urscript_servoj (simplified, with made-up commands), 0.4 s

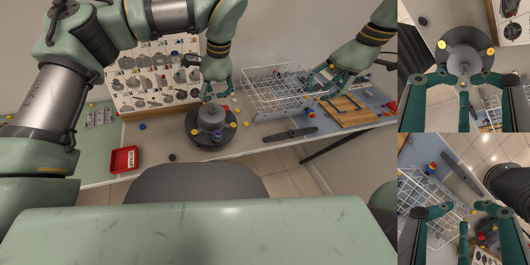R joints 113 69 -96 99 -126 130 49, 440 -434 250, 0 1 -100, -44 90 1, 45, tips 0 -31 146, 27 15 147, -26 15 146. L joints 102 3 -86 89 -117 116 65, 450 -68 225, 0 1 -100, 95 31 0, 26, tips 0 21 131, 18 -10 132, -18 -9 131. Torso joints 395. Base. Camera 95 -7 555, 53 -2 -85, -4 -100 0
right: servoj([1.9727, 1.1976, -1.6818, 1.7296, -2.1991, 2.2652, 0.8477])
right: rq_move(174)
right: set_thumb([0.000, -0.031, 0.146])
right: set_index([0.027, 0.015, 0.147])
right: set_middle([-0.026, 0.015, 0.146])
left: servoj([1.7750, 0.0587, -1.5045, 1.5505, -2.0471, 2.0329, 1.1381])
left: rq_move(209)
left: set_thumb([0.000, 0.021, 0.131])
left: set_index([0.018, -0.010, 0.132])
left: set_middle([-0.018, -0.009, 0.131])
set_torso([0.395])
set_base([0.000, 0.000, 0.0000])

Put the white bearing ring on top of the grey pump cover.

right: set_index([0.026, 0.016, 0.147])
left: servoj([1.7427, 0.0429, -1.5146, 1.5487, -2.0669, 2.0054, 1.1635])
left: rq_move(235)
left: set_thumb([0.000, 0.017, 0.129])
left: set_index([0.010, -0.006, 0.127])
left: set_middle([-0.011, -0.006, 0.127])
set_base([0.000, 0.000, -0.0003])
